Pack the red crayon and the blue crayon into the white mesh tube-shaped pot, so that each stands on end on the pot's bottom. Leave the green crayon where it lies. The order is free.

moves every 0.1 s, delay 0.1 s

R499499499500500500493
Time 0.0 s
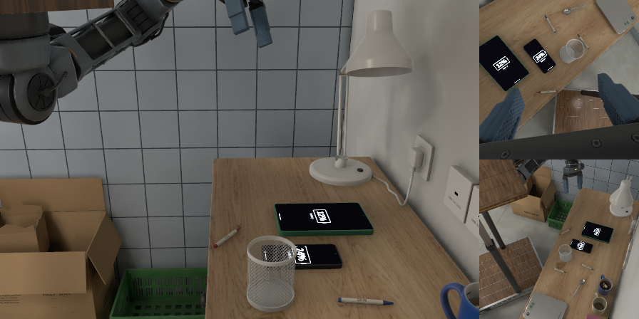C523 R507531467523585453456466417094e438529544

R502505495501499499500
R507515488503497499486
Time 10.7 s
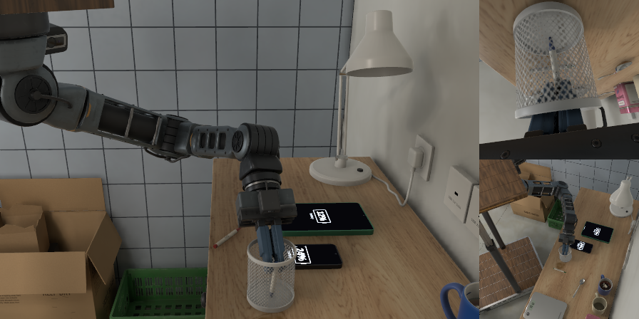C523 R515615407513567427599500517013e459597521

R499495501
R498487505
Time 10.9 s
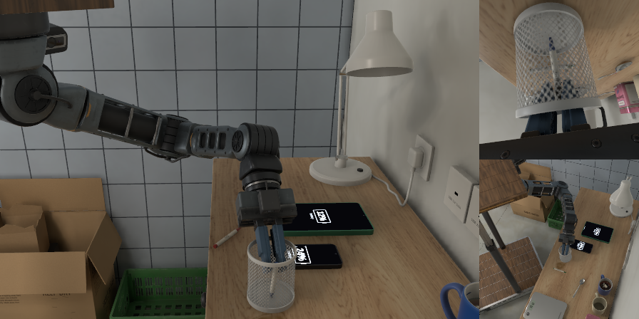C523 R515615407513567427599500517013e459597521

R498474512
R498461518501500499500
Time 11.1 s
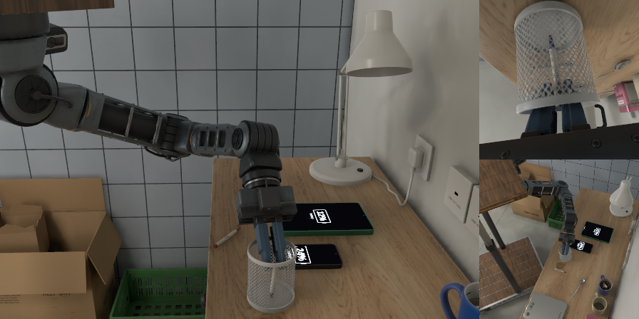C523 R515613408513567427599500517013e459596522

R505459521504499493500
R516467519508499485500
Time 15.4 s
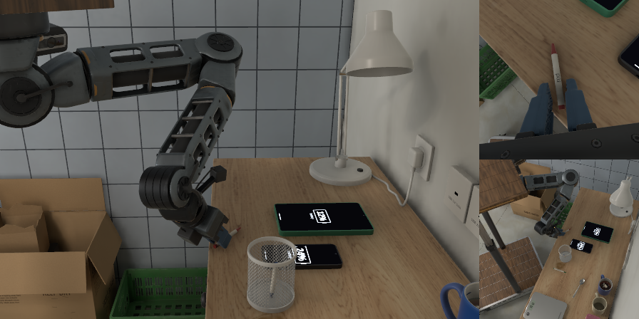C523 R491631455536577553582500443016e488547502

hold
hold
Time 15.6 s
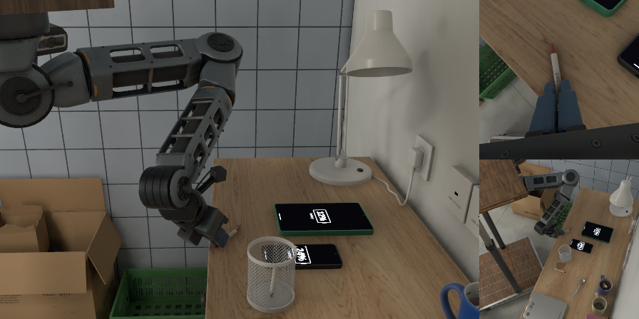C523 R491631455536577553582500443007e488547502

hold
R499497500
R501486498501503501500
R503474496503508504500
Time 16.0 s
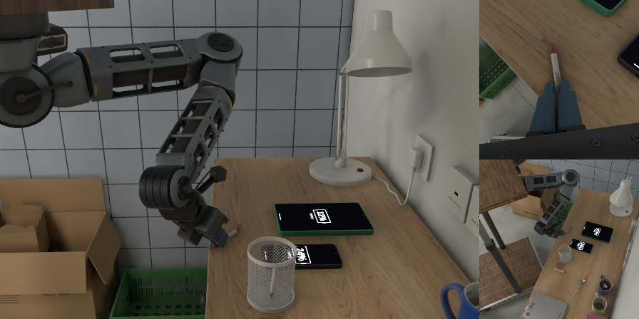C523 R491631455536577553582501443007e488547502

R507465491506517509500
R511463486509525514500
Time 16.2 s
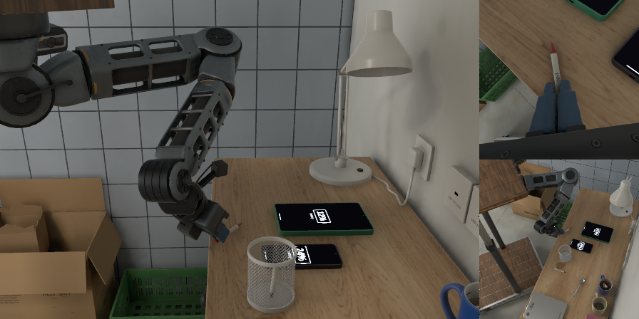C523 R492626454537577552579503439007e487542502

R512466483510529516500e497455488
R511471483511530515500
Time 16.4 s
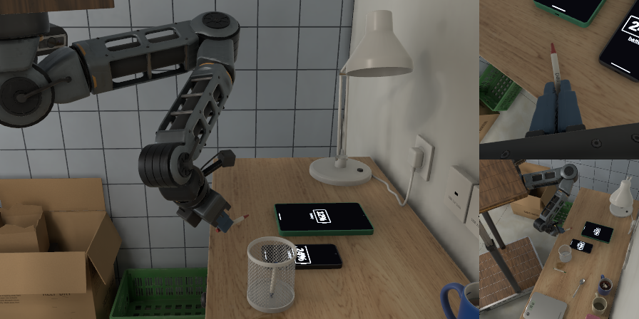C523 R494619451538577550566515427007e487534500

R510474484511530515500
R510477484511530515500
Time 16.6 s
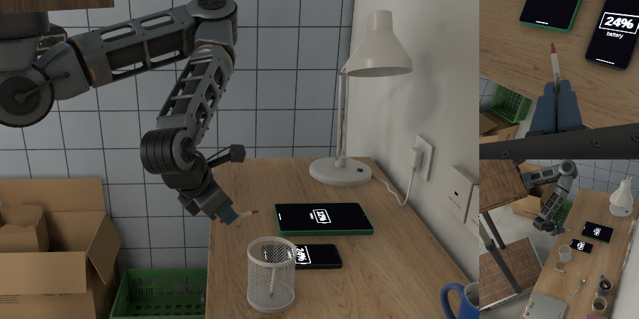C523 R496613448540578548547527416007e486525498

R509479484511530514500
R508480484512531514500e496491500
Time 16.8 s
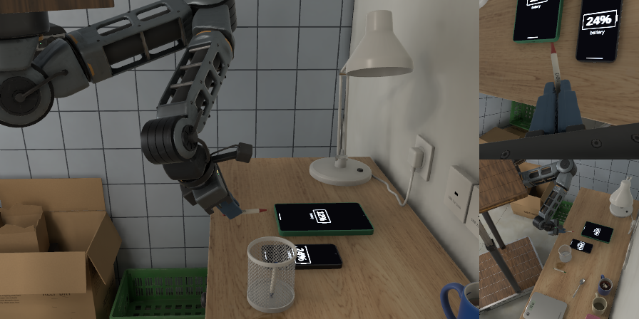C523 R499608445542579545525538411007e485519496

R507481485513531513500e497495501
R507483485513531513500e499500503
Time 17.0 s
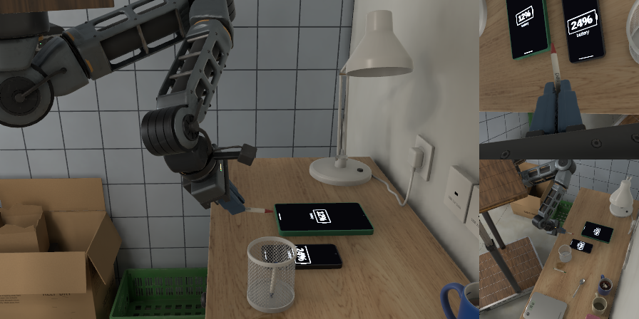C523 R500604441544579542501547412007e484516495

R506483484513531512500e500501502
R505484485513530512500
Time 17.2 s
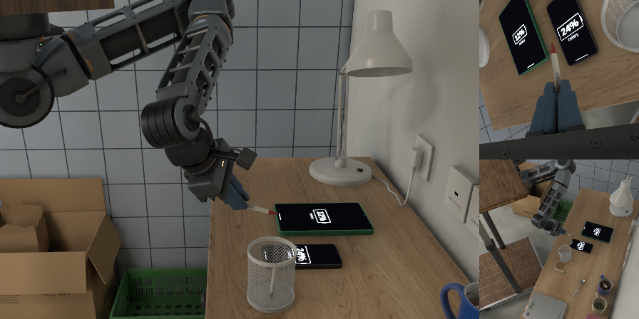C523 R502601438546580539477554419007e484515495

R504485485513531511500e499498499
R504485485514531511500e501502501
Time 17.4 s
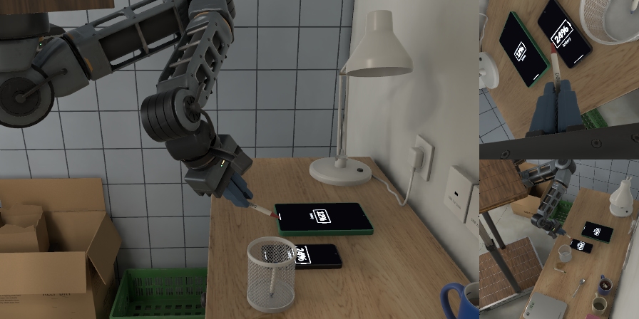C523 R503598435547580537456558431007e484515495

R503487485514531511500e500498499
R502487484514531510500e499493496
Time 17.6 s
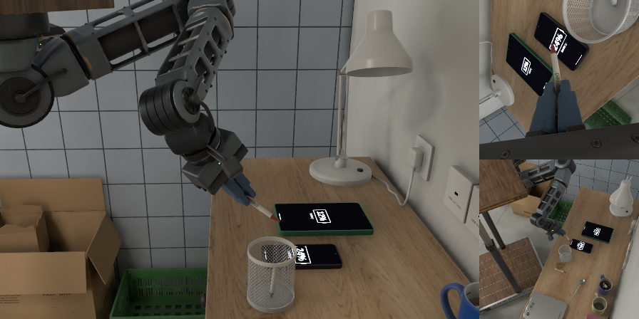C523 R504595432549581534437559449007e484515495

R501488485514531509500e502503499
R500488485515531509500e503504499
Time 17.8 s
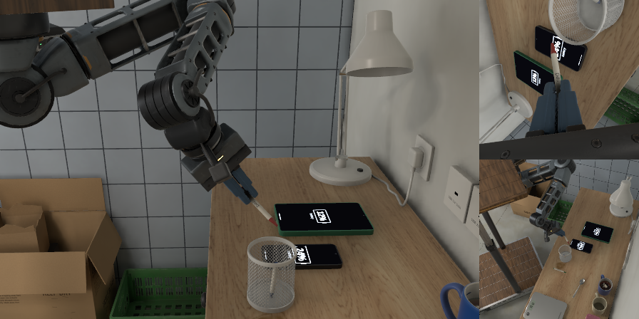C523 R505593429550581531424558471007e484514494

R499489485515531509500
R498490485515531508500e502501496
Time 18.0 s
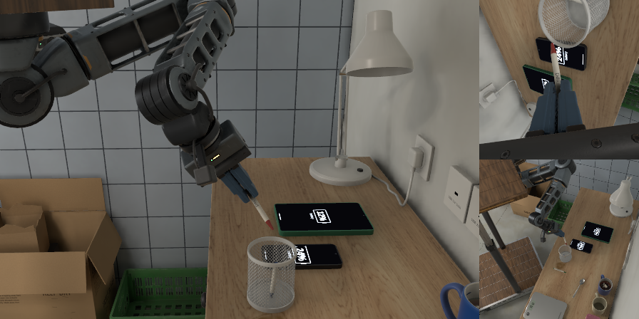C523 R505590426551581528416554495007e485515494

R497491485515532508500e504507499
R496492486515531508500e502502497
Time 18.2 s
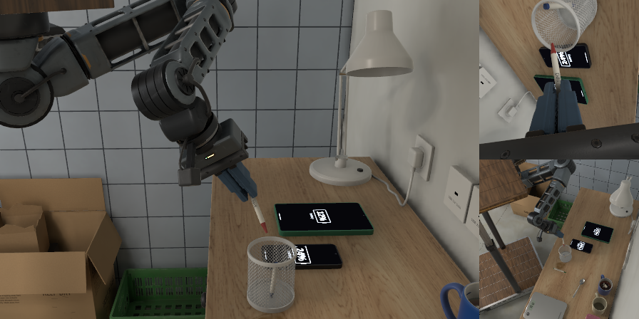C523 R505588423552581525415549520007e485514493

R495492486515531507500e499493493
R494493485516531506500e503501495
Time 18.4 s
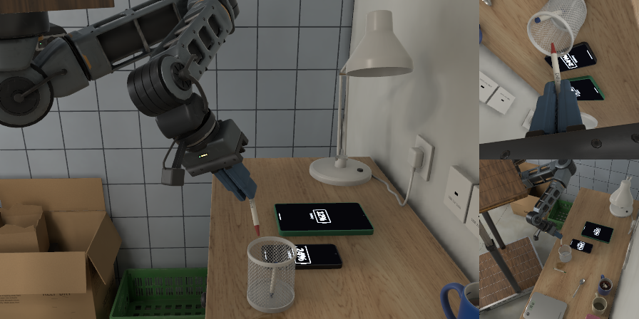C523 R504587420553582522420540544007e485515492

R492495485516532506500e506509495
R490497486516531506500e505505494
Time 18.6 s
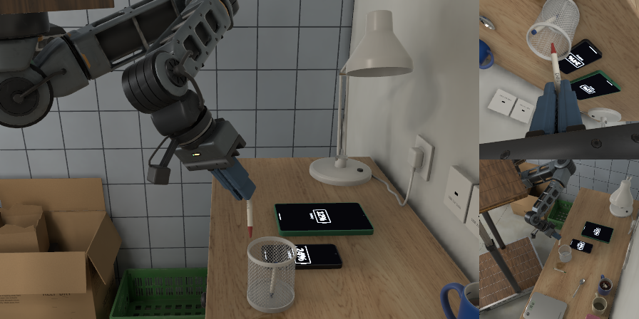C523 R503586417554582519430531565007e486514491

R489497486516531505500
R488498486515530504500
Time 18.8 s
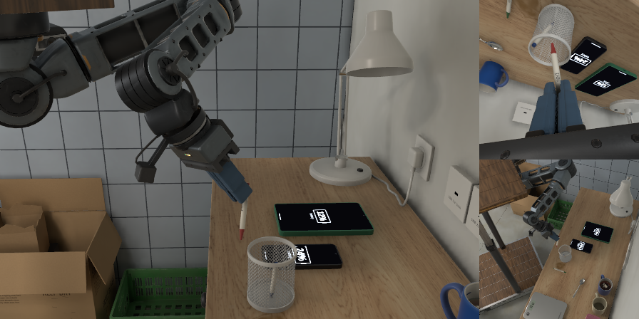C523 R502585414554582516446520582007e487516490

R489499489512525503500
R491499492509517503500e504505498
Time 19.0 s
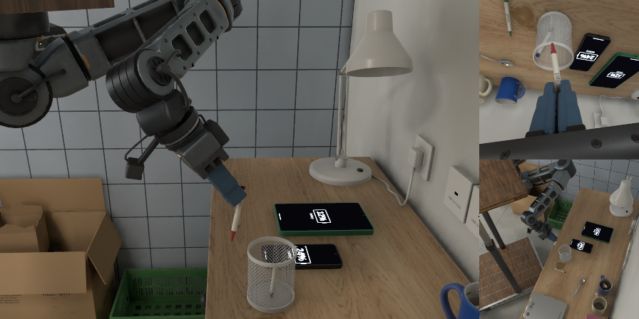C523 R499585411555582513465509593007e487514487

R495499496505509502500e504509499
hold
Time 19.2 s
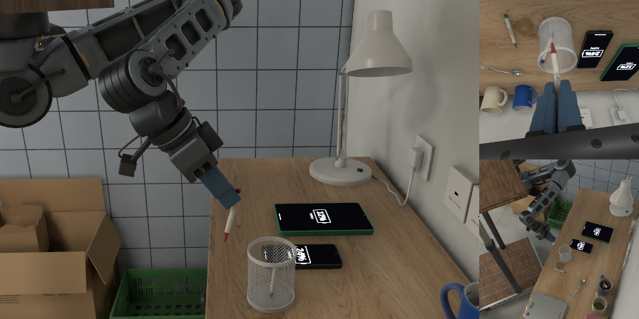C523 R498585410555583511478502598007e487514486

hold
hold
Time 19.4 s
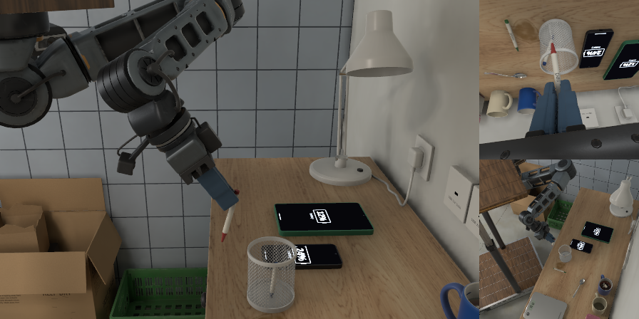C523 R497585409555583511481500598007e488515486

R512499502500500498500
R526499505501501496500
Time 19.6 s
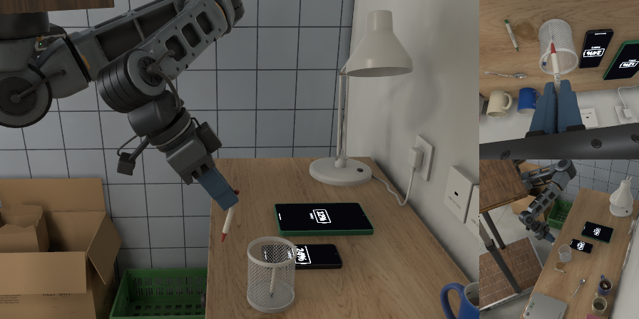C523 R498585409555583511481500598007e488515486

R539503507501501495500
R541509507501500494500
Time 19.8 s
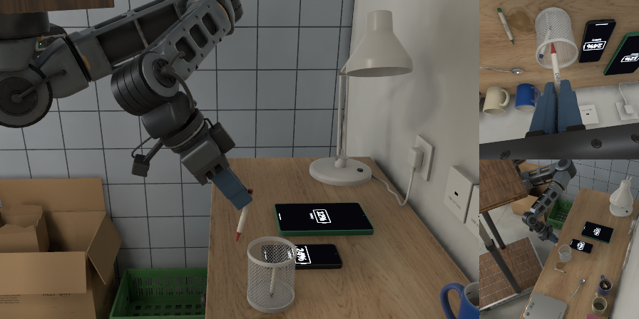C523 R505586411558581511481500598007e487516488

R534522506501500495500
R523534504501500496500
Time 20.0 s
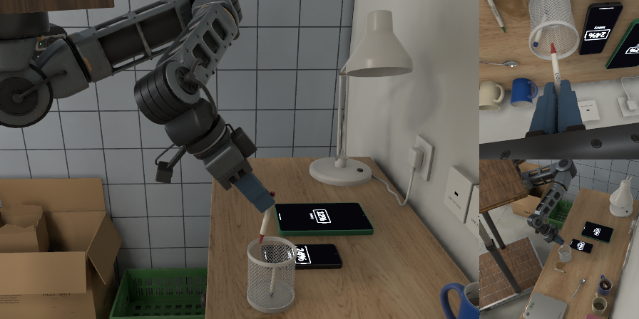C523 R513589412561579512481500598007e487517490

R512542502
R504543501
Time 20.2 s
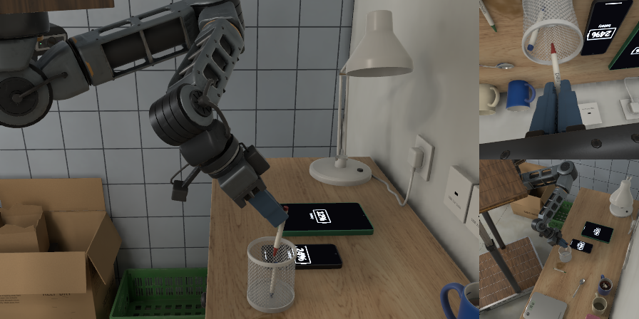C523 R518597413562577513481499598007e489522490

R500538500
R500531500
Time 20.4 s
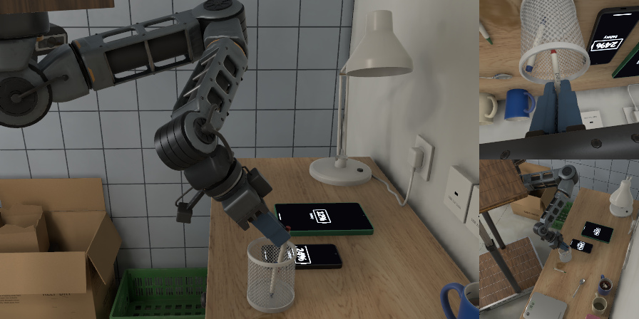C523 R518606413562577513481500598007e491528489

R500522500e504520499
R499514499
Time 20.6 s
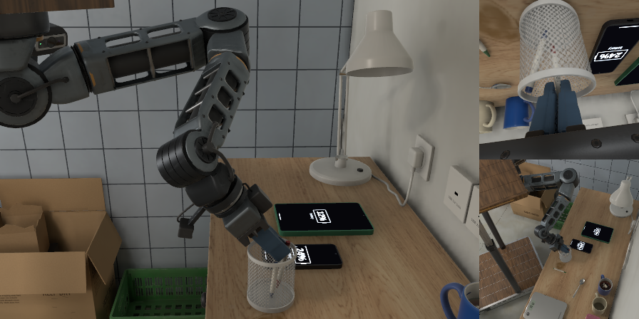C523 R519612414562577513481499598007e492533488

R499506499
hold
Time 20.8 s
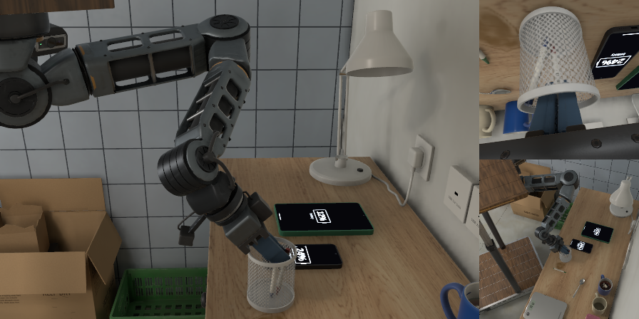C523 R519615413563577512481500598007e493536488

R499500500
hold
R499498500500500500500
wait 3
R499499499500500500510
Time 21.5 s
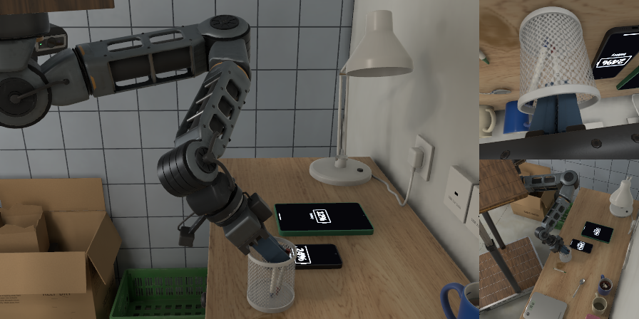C523 R519615413563577512481500598007e493536488

R499499499500500500506
hold
hold
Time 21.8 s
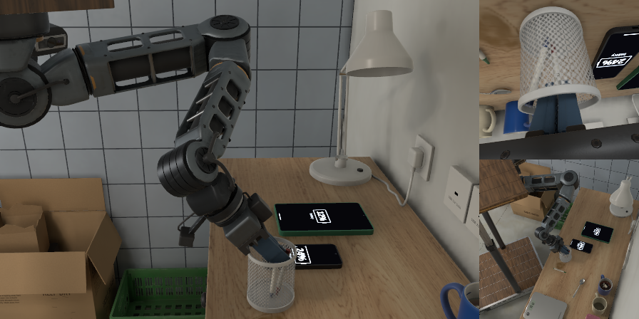C523 R519615413563577512481500598007e493536488

R499498500
R496491499
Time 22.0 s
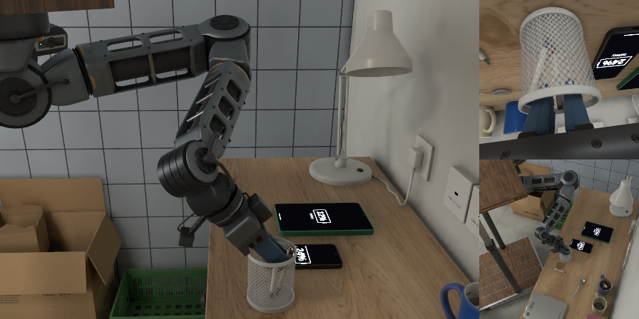C523 R519615413562577512481500598015e493536488

R493483499
R487469498
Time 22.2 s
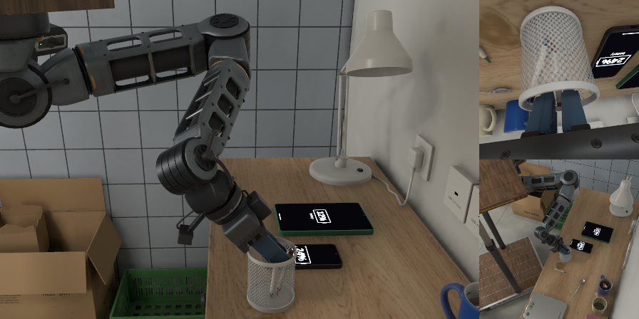C523 R517612413563577512481500598013e493534488

R480457496500500500540
R471453494500500500540
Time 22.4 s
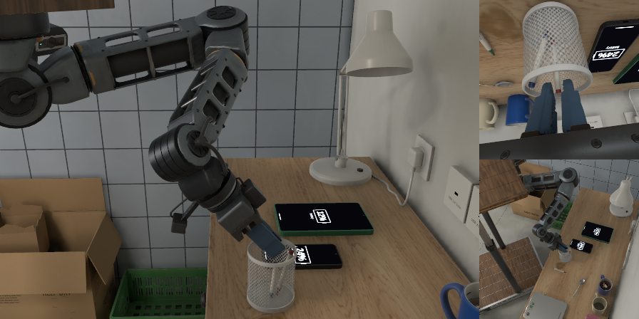C523 R514604412563577512481500598013e491528488

R465457493500500500540
R462458492500500500540
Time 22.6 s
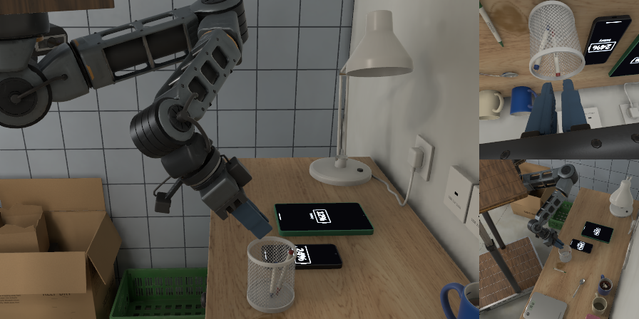C523 R509597412563577512481500598013e491525488

R463459492500500500540
R470464494501500500540
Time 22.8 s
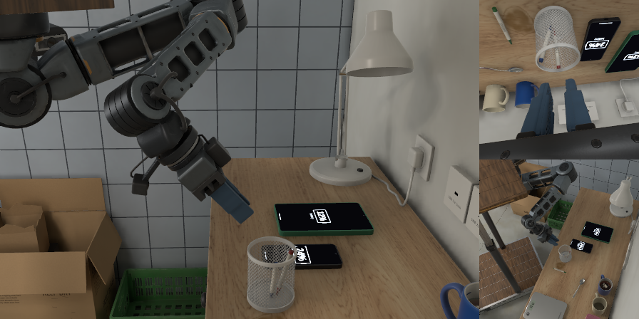C523 R501588410563577511482500598023e490519486

R480473497501500500540
R489483498500500500540
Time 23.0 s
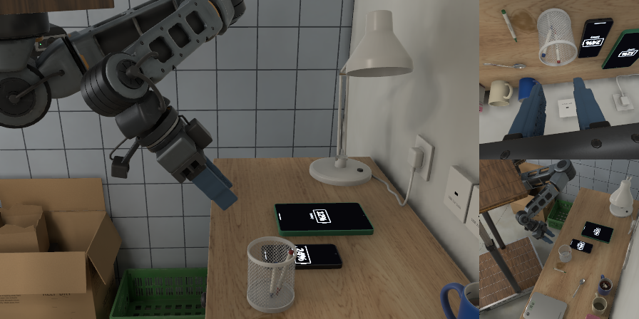C523 R496581409563577512482500598041e488514483

R495493499500499500540
R499498499500499500539
